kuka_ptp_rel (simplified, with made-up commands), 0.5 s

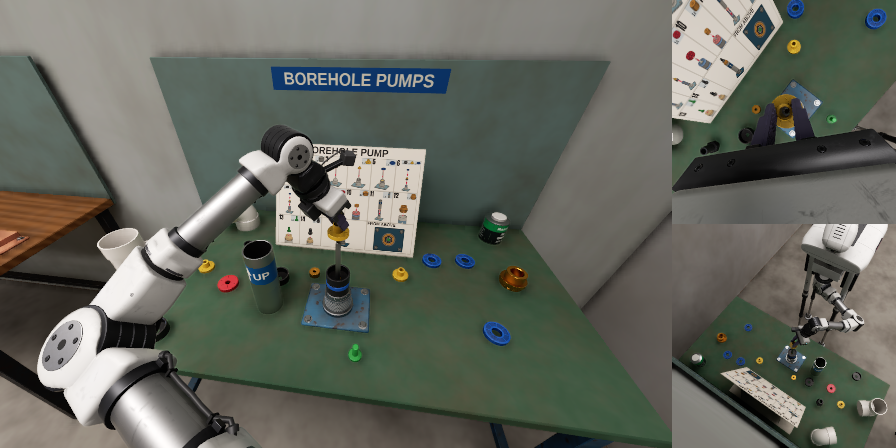R joints -68 88 60 112 82 88 -3, 728 44 313, 37 -34 -87, -68 -73 0, 22. Torso joints 690. Base. Head 5 36. Camera 257 8 650, 81 7 -59, 9 -100 0

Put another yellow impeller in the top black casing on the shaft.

PTP_REL {A1 -0.83, A2 -2.05, A3 2.26, A4 1.72, A5 2.15, A6 -1.47, A7 0.18}
GRIP(13.4)
